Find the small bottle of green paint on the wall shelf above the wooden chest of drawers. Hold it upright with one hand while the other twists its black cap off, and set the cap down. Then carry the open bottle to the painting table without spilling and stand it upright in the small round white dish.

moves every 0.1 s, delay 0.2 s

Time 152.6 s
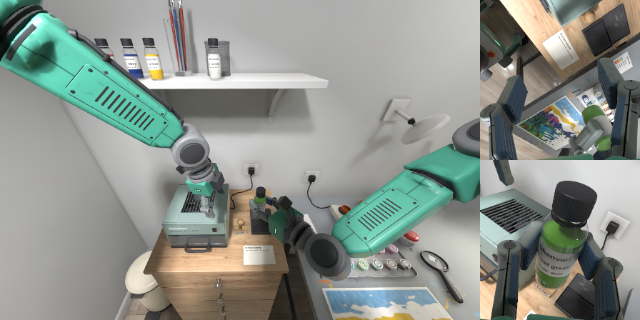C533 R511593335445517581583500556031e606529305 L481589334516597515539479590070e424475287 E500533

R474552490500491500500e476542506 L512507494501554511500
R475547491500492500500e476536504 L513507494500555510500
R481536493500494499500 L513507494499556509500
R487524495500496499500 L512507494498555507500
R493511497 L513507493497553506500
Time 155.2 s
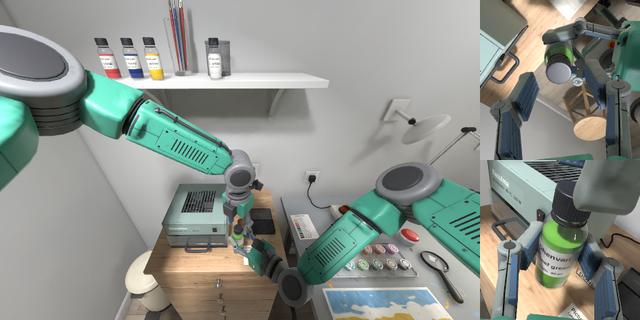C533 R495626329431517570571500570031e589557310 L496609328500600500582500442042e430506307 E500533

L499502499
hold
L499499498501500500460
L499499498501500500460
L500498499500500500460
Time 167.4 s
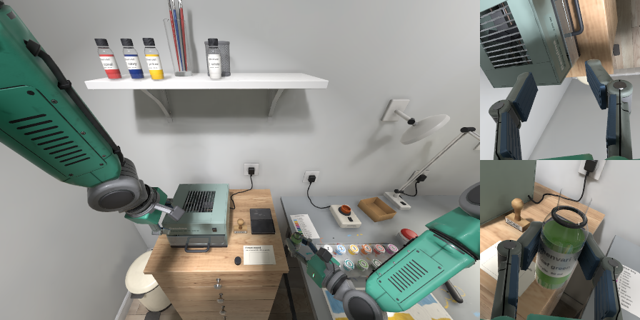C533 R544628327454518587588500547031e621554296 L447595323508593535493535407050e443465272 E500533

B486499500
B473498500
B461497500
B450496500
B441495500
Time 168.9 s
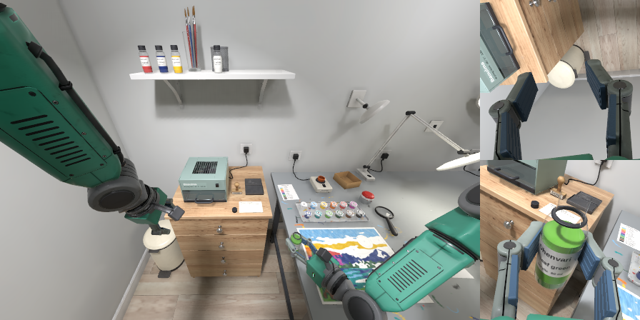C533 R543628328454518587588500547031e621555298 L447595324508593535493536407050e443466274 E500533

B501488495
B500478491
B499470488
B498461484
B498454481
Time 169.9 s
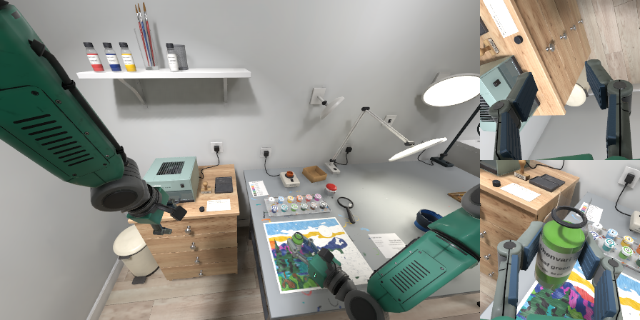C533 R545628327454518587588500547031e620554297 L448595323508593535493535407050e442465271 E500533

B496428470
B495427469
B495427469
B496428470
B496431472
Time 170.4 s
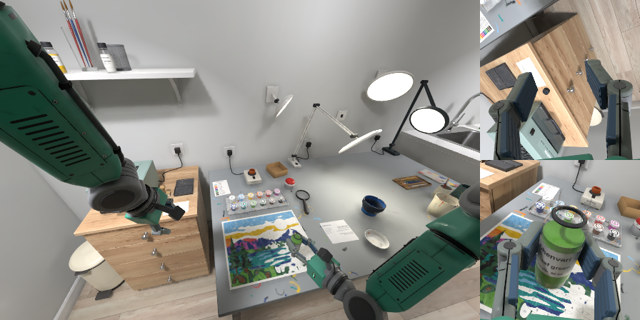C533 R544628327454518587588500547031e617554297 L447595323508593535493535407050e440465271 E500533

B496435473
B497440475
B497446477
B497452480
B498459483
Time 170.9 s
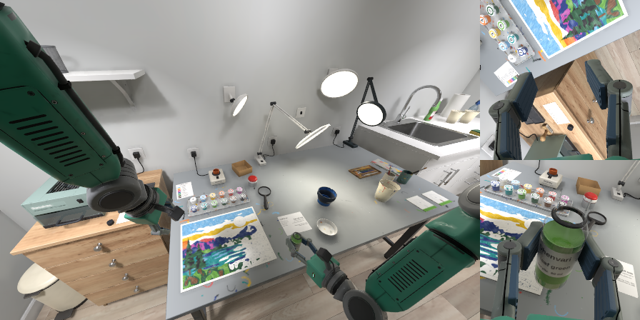C533 R543628327454518587588500547031e616554298 L446595323507593535493535407050e439465272 E500533

B499467486
B499475489
B499484493
hold
hold
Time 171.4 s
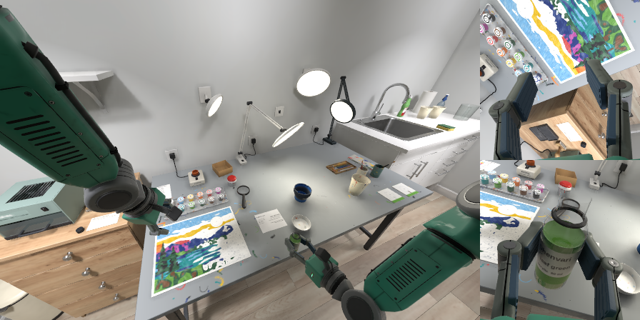C533 R541628327454518587588500547031e618555297 L445595323507593535493535407050e440465273 E500533

hold
hold
hold
hold
R509502509500502500500
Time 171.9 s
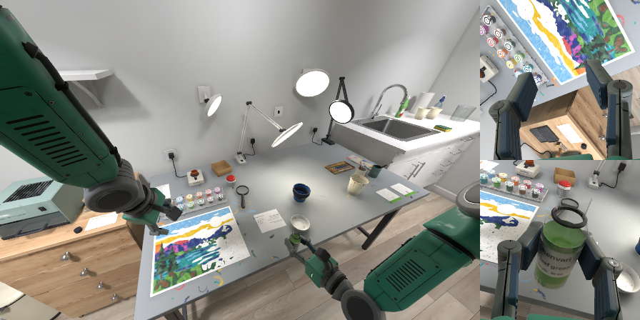C533 R543628327454518587588500547031e621555297 L446595323508593535493535407050e443465273 E500533

R514506520500504500500
R519509530500507500500 L499499499
R522511535500508500500
R524512538500509500500
R525512539500509500500
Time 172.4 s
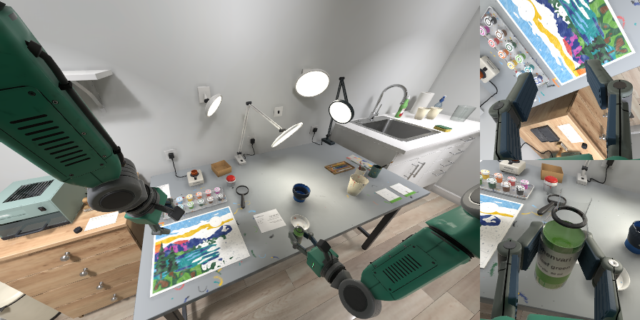C533 R551632339461518591592500539031e622555296 L447595323508593535493535407050e443465272 E500533

R525512538500509500500
R525512538500509499500
R524512538500509499500
R524512538500509500500
R523516536500509500500
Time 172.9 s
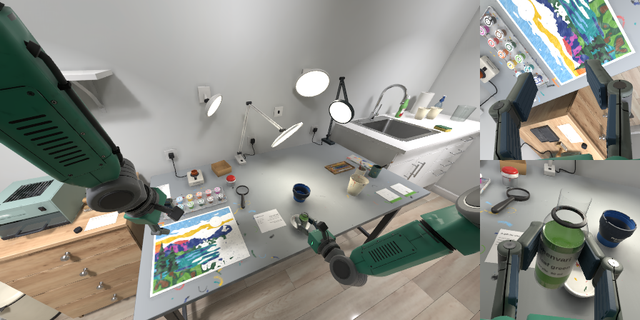C533 R563639358475517595597500526031e621557296 L447595323508593535493535407050e443465272 E500533

R521519534500509500500
R516523528499507500500
R511524522499505500500
R506526516
R503527512
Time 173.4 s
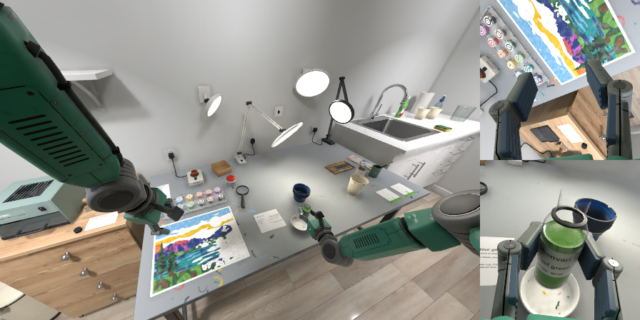C533 R575651377489517598599501511031e613567298 L447595323508593535493535407050e443465272 E500533

R500526507
R499522504
R498512501
R498503499
hold
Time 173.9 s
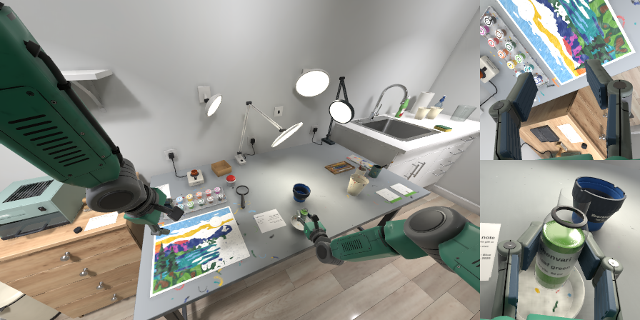C533 R576663382489517598599501511031e606577297 L447595323508593535493535407050e443465272 E500533

hold
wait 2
R498499499501500499500
R497500499
R497502498
R498503499
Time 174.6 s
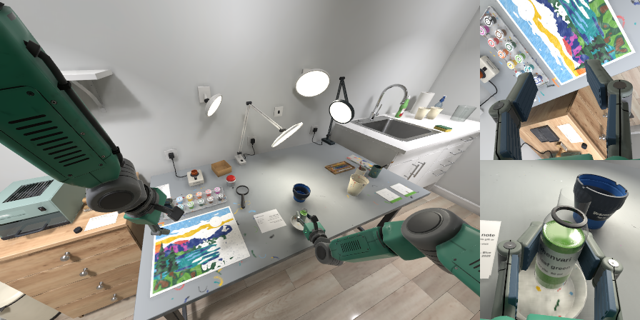C533 R576663382489517598599500511031e605578297 L447595323508593535493535407050e444465272 E500533

R498504499
R498503499
R499503499
R499503499
R499503498
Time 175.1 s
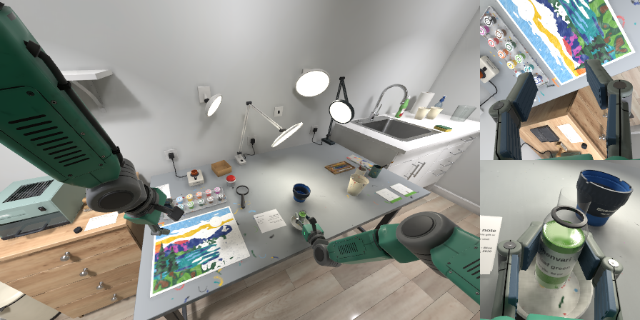C533 R575666382490517598599500511031e603582297 L447595323508593535493535407050e444465272 E500533

R499503499
R500503499
R499502499
R499502499
R499502499
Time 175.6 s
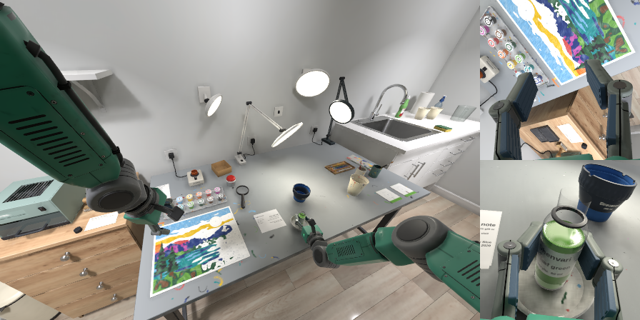C533 R575669382489517598599500511031e601584296 L447595323508593535493535407050e444465272 E500533

R499498499
hold
hold
hold
hold
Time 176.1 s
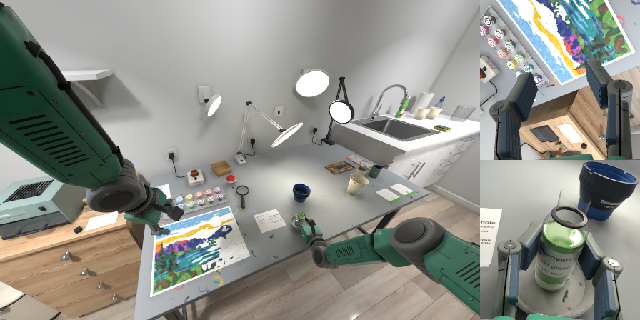C533 R575670382490517598599500511031e601585296 L447595323508593535493535407050e444465272 E500533

hold
R499498498500500500530
hold
hold
hold
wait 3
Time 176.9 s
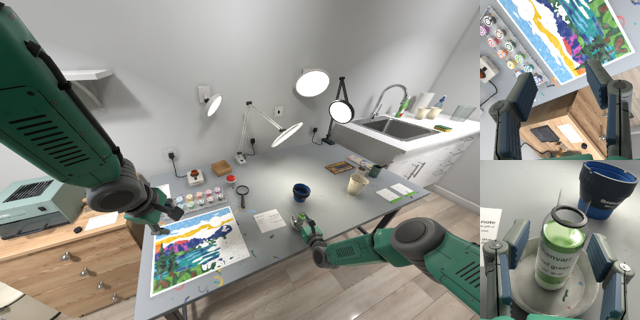C533 R575670381489517598599500511062e601584296 L447595323508593535493535407050e444465272 E500533

R500496493
R501494483
R502491471
R503487462
R504480459
R504473459
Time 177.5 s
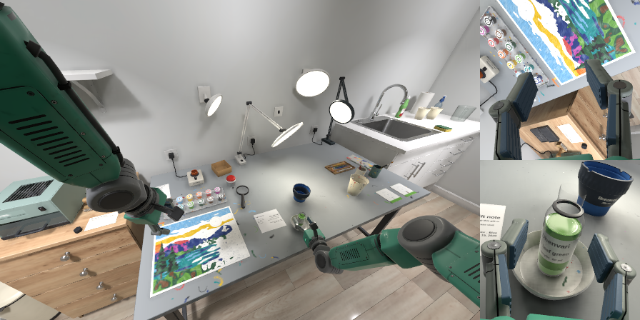C533 R576668373490517598599500510062e608580295 L447595323508593535493535407050e444465272 E500533

R503468463
R502467466
R501471472
R501478479
R500486487
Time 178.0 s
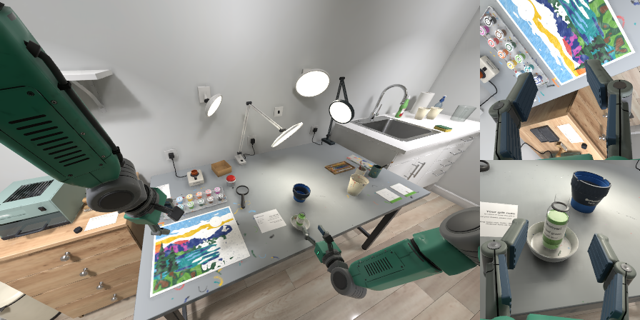C533 R577655355490518598599500510061e620570292 L447595323508593535493535407050e443465272 E500533

hold
R499497499
hold
hold
hold
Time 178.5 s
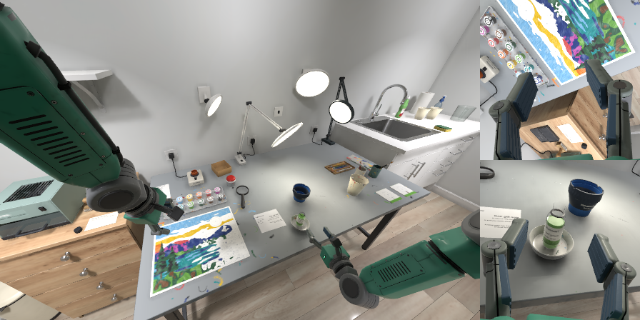C533 R578650349489517598599500511062e625566290 L447595323508593535493535407050e443465272 E500533

hold
hold
hold
hold
hold
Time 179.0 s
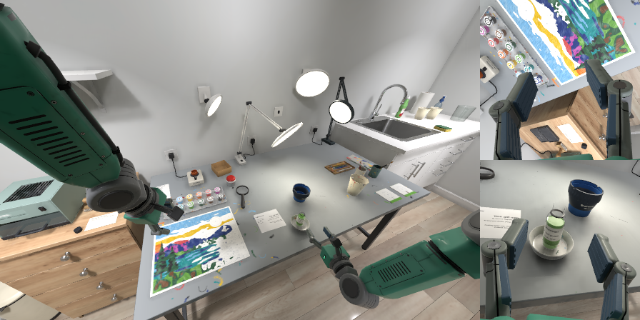C533 R578650349489517598599500511062e625566290 L446595323508593535493535407050e443465272 E500533

hold
hold
hold
hold
hold
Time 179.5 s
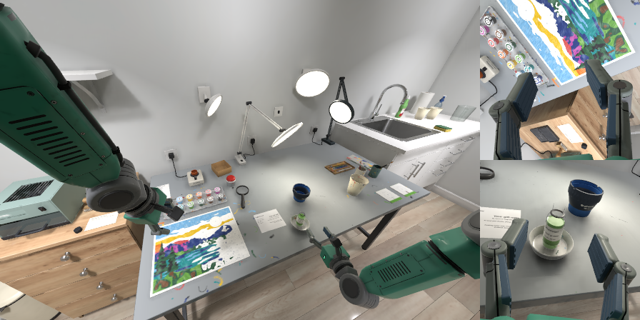C533 R578650349489517598599500511062e625566290 L447595323508593535493535407050e443465272 E500533

done
